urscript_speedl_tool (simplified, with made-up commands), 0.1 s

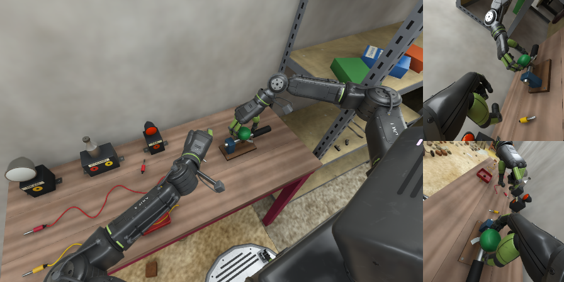R 144 637 540, 1 100 -1, -93 0 -36, 63, tips 15 8 124, 24 86 125, 6 86 125, -10 40 66, -21 39 59. L -18 595 446, -6 79 61, -41 54 -74, 16, tips 17 -26 106, 17 -68 108, 6 -44 74, -10 -40 66, -22 -39 59. Base. Camera 737, 2 79 61, 100 -2 0

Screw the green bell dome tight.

right: speedl(in_tool([0.000, 0.000, 0.000, -0.03, -0.04, -2.07]), a=5)
right: rq_move(88)
right: set_thumb([0.000, 0.000, 0.000])
right: set_index([0.000, 0.000, 0.000])
right: set_middle([0.000, 0.000, 0.000])
right: set_ring([0.000, 0.000, 0.000])
right: set_little([0.000, 0.000, 0.000])
left: speedl(in_tool([0.000, 0.000, 0.000, 0.00, 0.00, 0.00]), a=5)
left: rq_move(213)
left: set_thumb([0.000, 0.000, 0.000])
left: set_index([0.000, 0.000, 0.000])
left: set_middle([0.000, 0.000, 0.000])
left: set_ring([0.000, 0.000, 0.000])
left: set_little([0.000, 0.000, 0.000])
set_base([0.000, 0.000, 0.00])
